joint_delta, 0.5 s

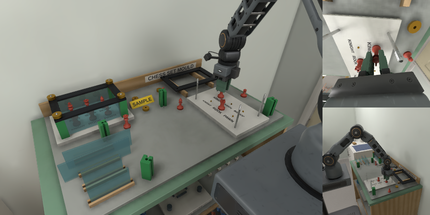R joints 20 42 101 2 37 -35, 497 -157 78, 0 2 -100, 24 -97 -2, 16. Torso joints 523. Base. Camera 11 418 495, 70 -41 -58, -52 -85 -1

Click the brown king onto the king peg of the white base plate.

R500528489501484499485 B500500500
